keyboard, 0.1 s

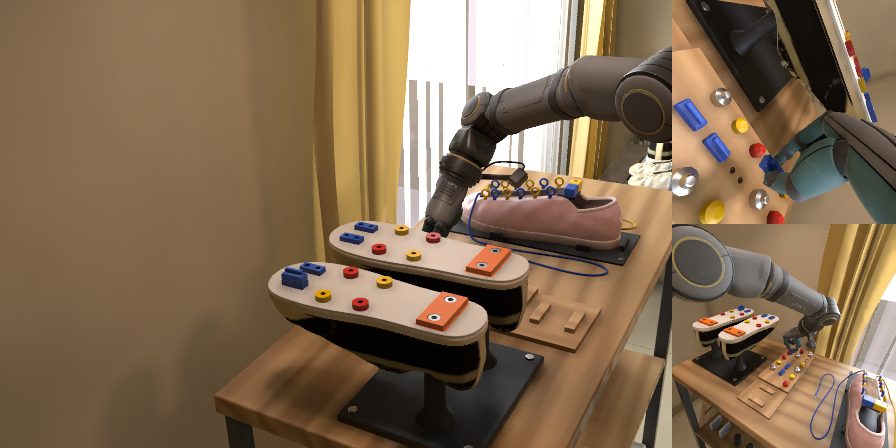R 113 538 1046, -23 96 15, -55 0 -84, 2, tips 13 29 104, 14 50 105, 6 37 56. Base. Camera 612, -2 42 91, 100 6 0

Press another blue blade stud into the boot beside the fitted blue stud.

> a6 r23 s4 x2 middle 0 0 -1
